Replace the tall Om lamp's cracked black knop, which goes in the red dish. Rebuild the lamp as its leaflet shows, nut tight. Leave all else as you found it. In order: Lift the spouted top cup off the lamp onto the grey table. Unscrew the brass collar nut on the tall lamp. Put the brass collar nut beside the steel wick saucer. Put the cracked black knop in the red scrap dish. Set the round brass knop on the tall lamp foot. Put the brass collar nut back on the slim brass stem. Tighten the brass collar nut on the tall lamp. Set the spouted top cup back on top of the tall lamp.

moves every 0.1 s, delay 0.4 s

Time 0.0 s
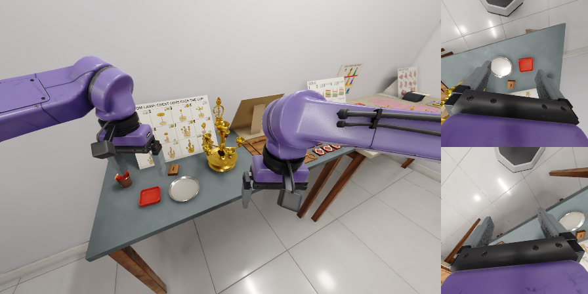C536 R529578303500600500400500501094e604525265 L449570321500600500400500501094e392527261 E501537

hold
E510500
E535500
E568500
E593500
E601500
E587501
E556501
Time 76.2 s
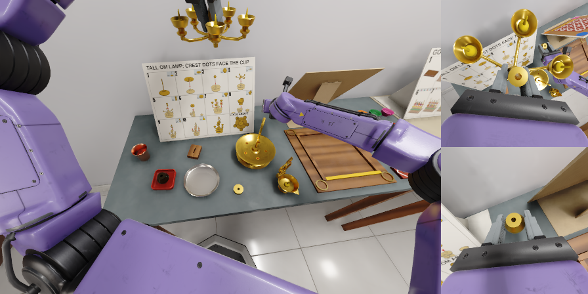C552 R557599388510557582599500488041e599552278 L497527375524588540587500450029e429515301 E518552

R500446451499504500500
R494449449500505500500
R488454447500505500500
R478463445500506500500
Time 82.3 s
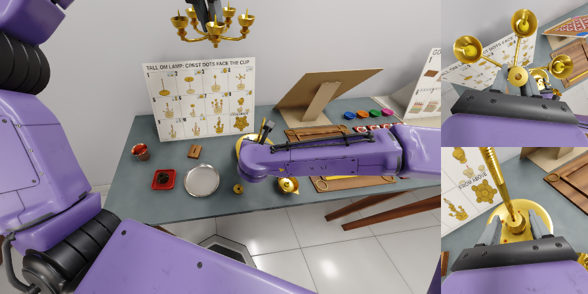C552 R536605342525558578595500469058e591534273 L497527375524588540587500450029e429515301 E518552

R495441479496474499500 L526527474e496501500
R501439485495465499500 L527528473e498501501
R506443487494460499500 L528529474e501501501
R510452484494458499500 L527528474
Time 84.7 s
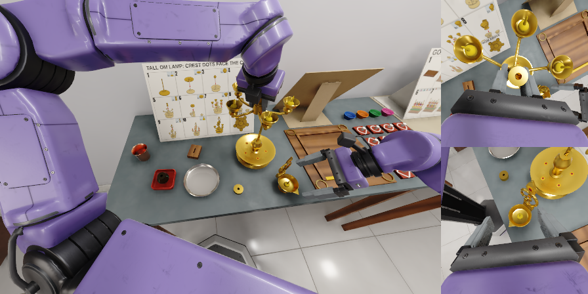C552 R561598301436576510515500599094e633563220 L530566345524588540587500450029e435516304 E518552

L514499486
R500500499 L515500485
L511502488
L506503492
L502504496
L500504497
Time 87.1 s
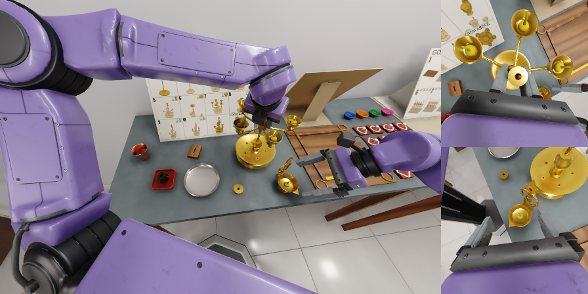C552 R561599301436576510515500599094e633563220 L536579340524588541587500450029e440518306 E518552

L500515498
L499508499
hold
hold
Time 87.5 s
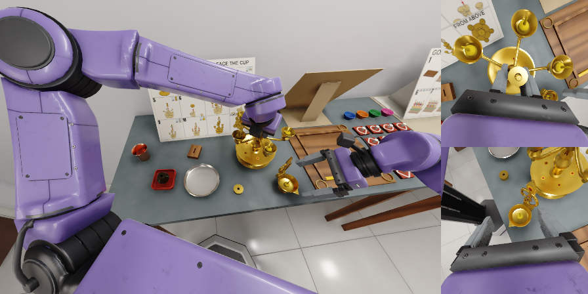C552 R561599301436576510515500599094e633563220 L536591340524588541587500450029e442520309 E518552

hold
hold
hold
hold
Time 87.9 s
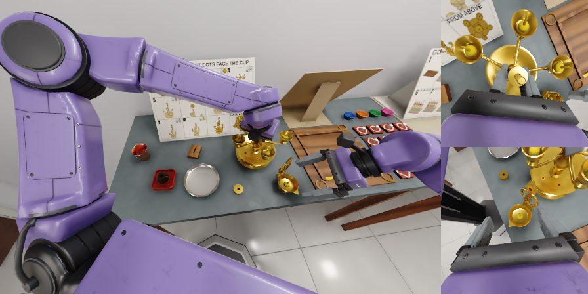C552 R561599301436576510515500599094e633563220 L535595340524588540587500450029e442522310 E518552

hold
L499500500500500500517
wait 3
R500500500 L499497498
L497488494
L493474488
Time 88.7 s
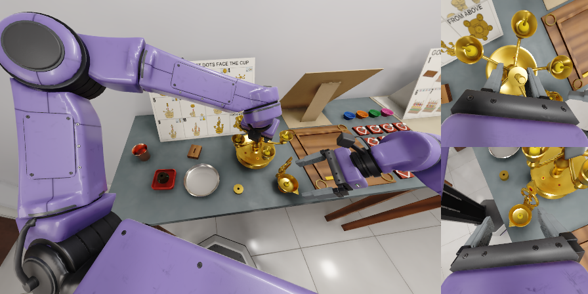C552 R561599301436576510515500599094e633563221 L535595341524588541587500450046e442522311 E518552

L489459481
L483455471498495501510
L478460459494487502500
L473477448489476503500
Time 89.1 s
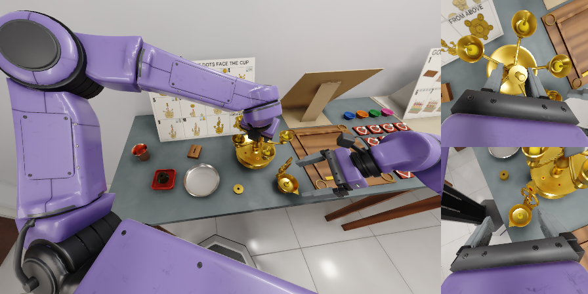C552 R561599301436576510515500599094e633563220 L535593340524588540587500450046e442521310 E518552

L469497440484466503500
L470517440480458503500e503490488
L472533444478454502500
L477545452477452501500
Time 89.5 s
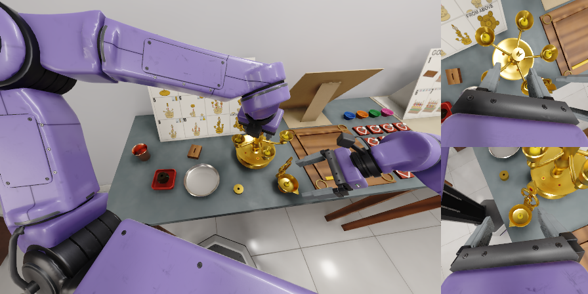C552 R561599301436576510515500599094e633563221 L530580330520590539590499457056e436516304 E518552

L482556461477452499500
L488559471479457498500
L493557481483466498500
L496547489489477498500
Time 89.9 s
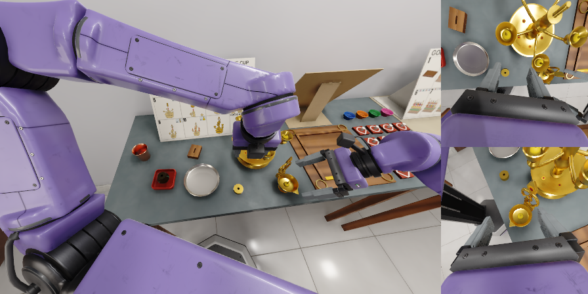C552 R561599301436576510515500599094e633563221 L520585312504597525600496500056e436513300 E518552

L498534494494487499500
L499521497
L499511498
hold
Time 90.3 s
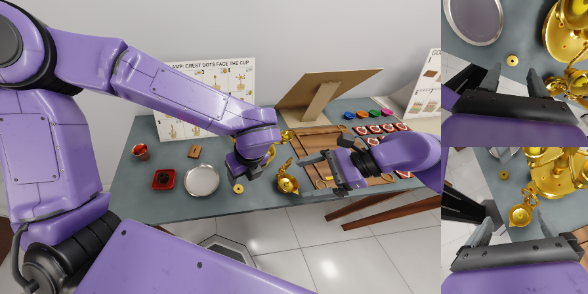C552 R561599301436576510515500599094e633563220 L517603303499600504589499545056e438518307 E518552

hold
L500500500
hold
hold
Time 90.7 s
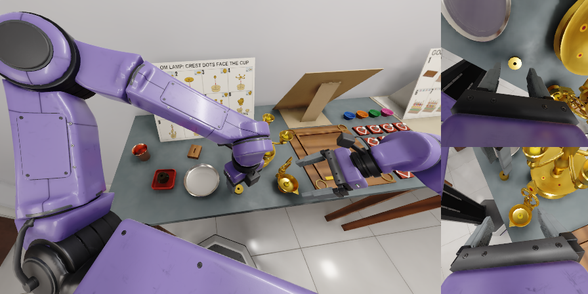C552 R561599301436576510515500599094e633563221 L516610302500600501586500552056e440522310 E518552

hold
hold
hold
L500500501
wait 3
L500509501
L500517501
L500525501
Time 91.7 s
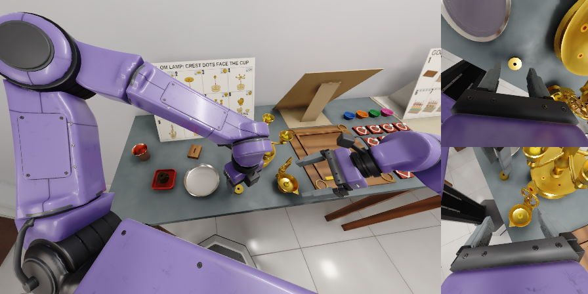C552 R561599301436576510515500599094e633563221 L516610302500600501586500552056e440522311 E518552

L500526501
L500523501
L500518500
L500511500
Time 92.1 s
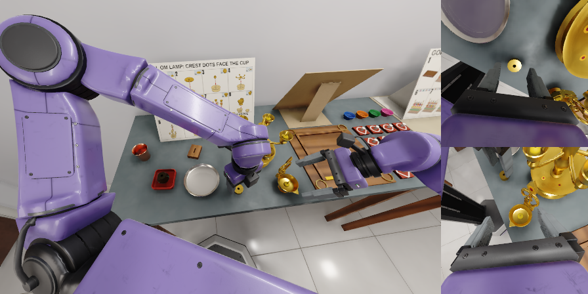C552 R561599301436576510515500599094e633563221 L516615302500600501586500552056e442523312 E518552

L500506500
hold
hold
hold
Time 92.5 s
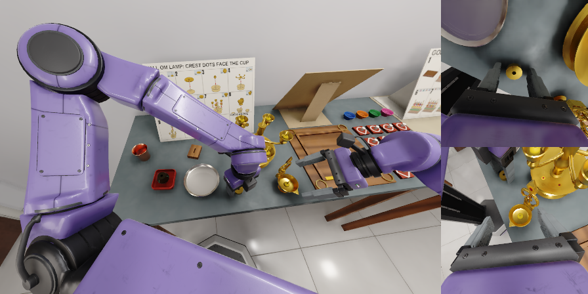C552 R561599301436576510515500599094e633563221 L516621302500600501586500552056e444525313 E518552

L500500500499500500460
L500500500499500500460
L500500500500500500464
hold
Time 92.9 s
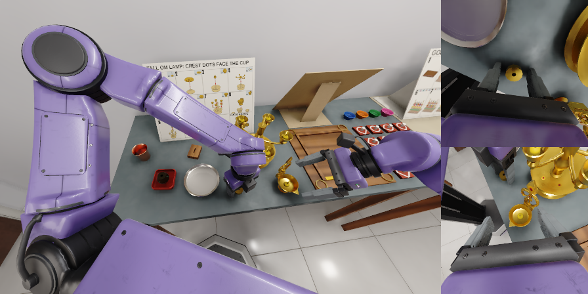C552 R561599301436576510515500599094e633563221 L516622302500600501586500551056e444526314 E518552

hold
hold
hold
hold
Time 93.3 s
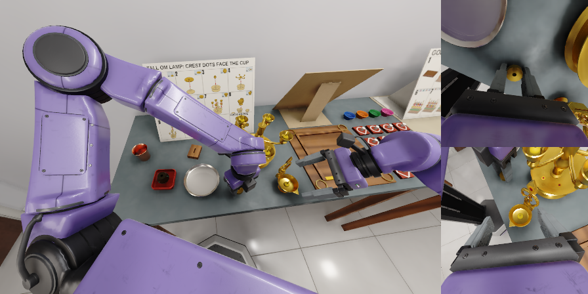C552 R561599301436576510515500599094e633563221 L516622302500600500586500551033e444526314 E518552

L500490500
L500479501500498500500
L502462505500494500500e488486488
L505449510500488500500e486483484
L508440516500480500500e489482482
L511436522499473500500e493483482
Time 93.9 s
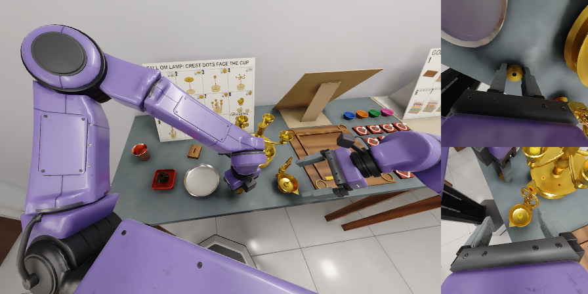C552 R561599301436576510515500599094e633563220 L516621302500600500586500552033e444526314 E518552

L514435527499466500500
L515436530500462500500
L517439533500458500500
L518442536500455500500
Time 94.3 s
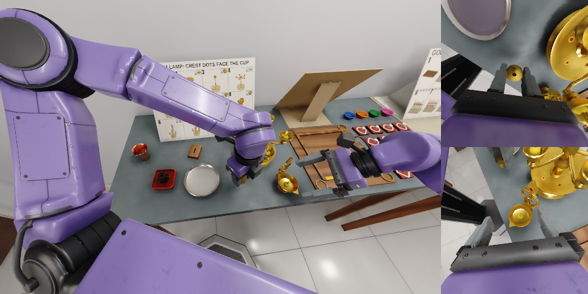C552 R561599301436576510515500599094e633563221 L518605306500600501577500564033e440521310 E518552

L519449539500451500500
L520457541500449500500
L520469542501449500500
L520479541501450500500
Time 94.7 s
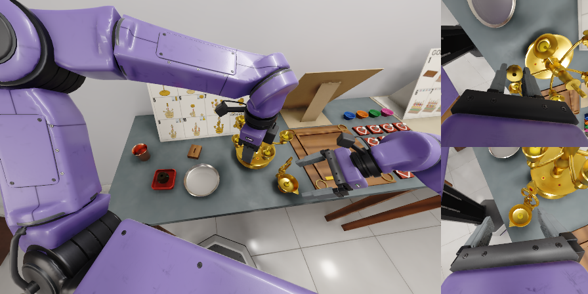C552 R561599301436576510515500599094e633563221 L523584316500600500544500590033e441516304 E518552

L518489536501456500500
L515496530501464500500
L510500522501474500500
L507501514501482500500
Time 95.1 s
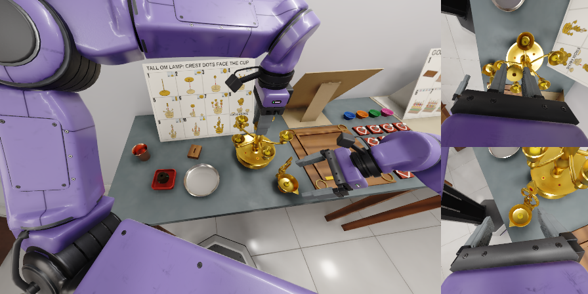C552 R561599301436576510515500599094e633563221 L529571329500600499489501599033e449513301 E518552

L503501508500489499500
hold
hold
L500500500500500500500
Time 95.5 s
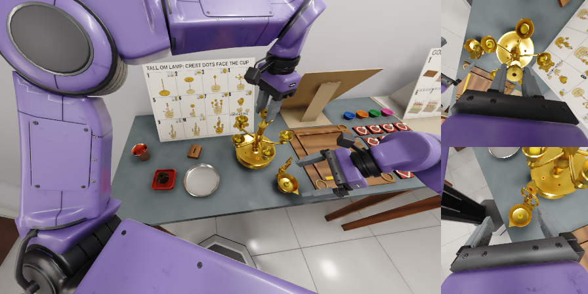C552 R561599301436576510515500599094e633563221 L534569338499600500451500587033e459515301 E518552

hold
hold
hold
L500503500
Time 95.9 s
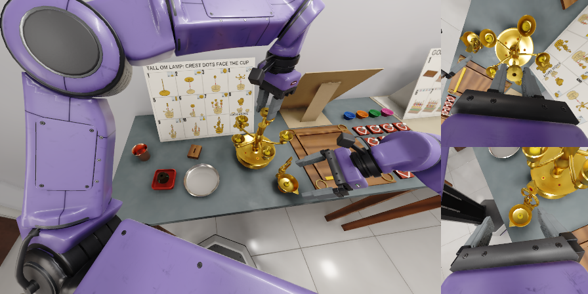C552 R561599301436576510515500599094e633563221 L535570340500600500445500584033e460516302 E518552

L499507499
L499509499
L499509499
L500508499
L500507500
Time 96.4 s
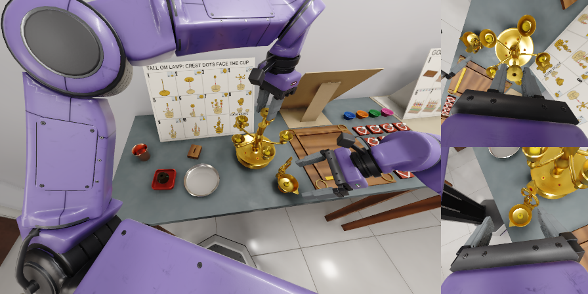C552 R561599301436576510515500599094e633563221 L535570340500600500446500584033e460516302 E518552

L500505500
hold
hold
hold
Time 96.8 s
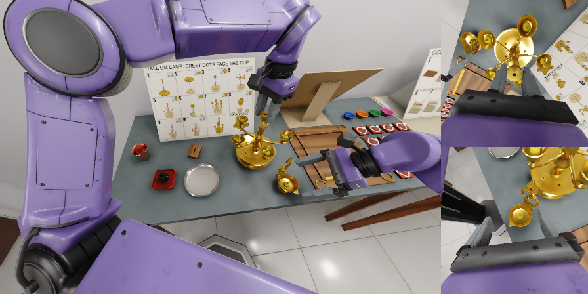C552 R561599301436576510515500599094e633563221 L535573340500600500446500584033e459516302 E518552

L500505500
L500510500
L500513500
L500513500500504500500
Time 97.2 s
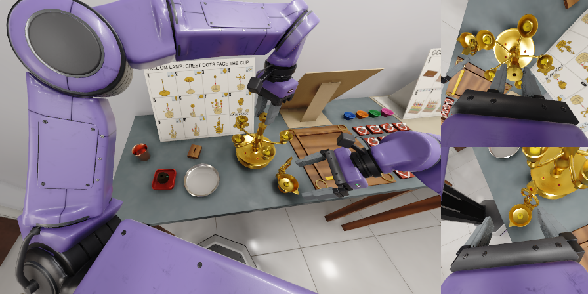C552 R561599301436576510515500599094e633563221 L535574340500600500446500584033e459517303 E518552

L500509500500523500500
L499505500500545500500
L500501501500563500500
L500501501500571500500
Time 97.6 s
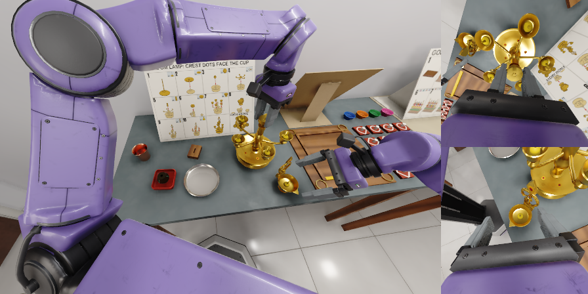C552 R561599301436576510515500599094e633563221 L535577340500600500446500584033e459517303 E518552

L500501501500574500500e497506507
L500501501500575500500
L500501501500576500500
L501501501500576500500
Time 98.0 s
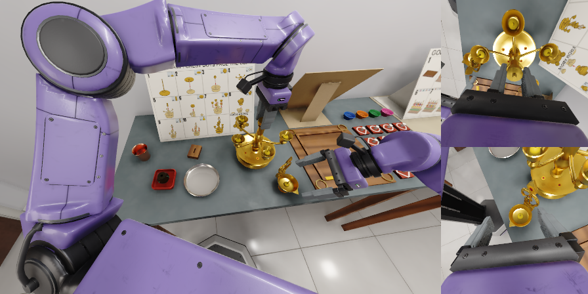C552 R561599301436576510515500599094e633563221 L535579340499600500491500600033e458519306 E518552

L501501501500576500500
L501501501500576500500
L501501501500576500500
L501501501500575500500
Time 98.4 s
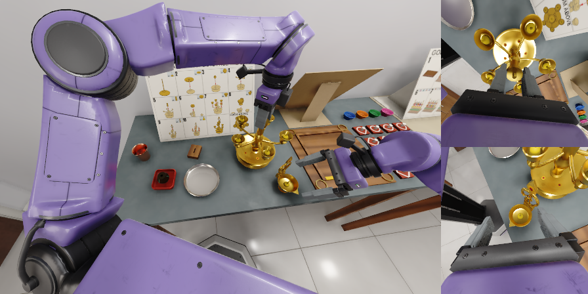C552 R561599301436576510515500599094e633563221 L535579340500600500567500574033e457521308 E518552

L501501501500575500500
L501501500500575500500e500503503
L501501500500575500500
L501501500500576500500
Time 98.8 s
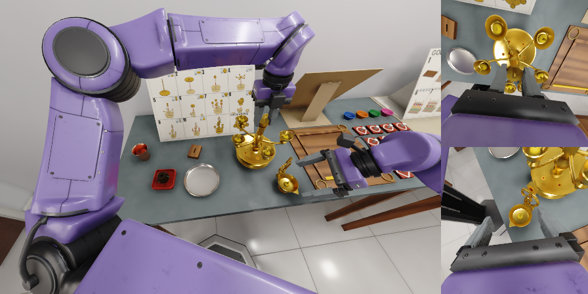C552 R561599301436576510515500599094e633563221 L535579340500600500600500499033e456523310 E518552

L501501500500576500500
L501501500500575500500
L500501500500575500500
L500501500500575500500
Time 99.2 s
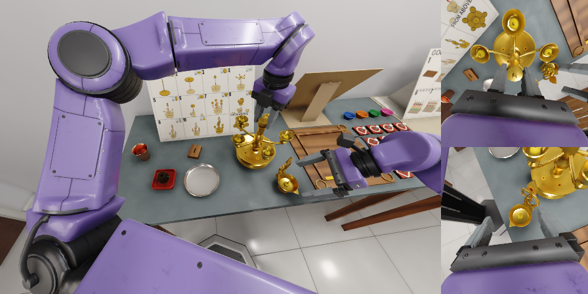C552 R561599301436576510515500599094e633563221 L535579340500600500567500425033e456524311 E518552

L500501500500575500500
L500501500500575500500
L500501500500576500500
L500501500500576500500
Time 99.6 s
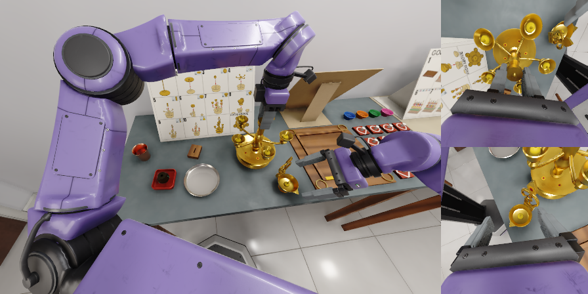C552 R561599301436576510515500599094e633563221 L535579340500600500489500401033e456526313 E518552

L499501500500575500500
L499501500500571500500
L500501500500552500500
L500501500500530500500
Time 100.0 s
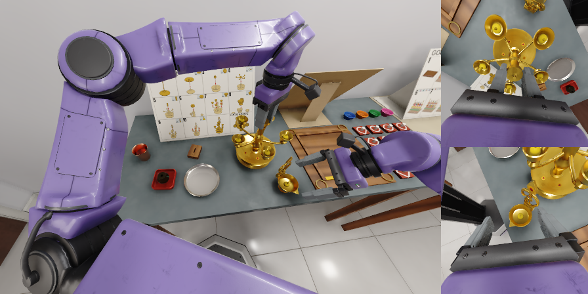C552 R561599301436576510515500599094e633563221 L535579339500600500419500442033e455527314 E518552

hold
hold
hold
hold
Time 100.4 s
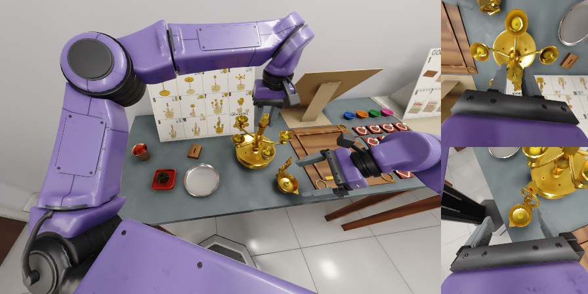C552 R561599301436576510515500599094e633563221 L535579339500600500400500509033e455528315 E518552

L500502500500500500510
hold
hold
hold
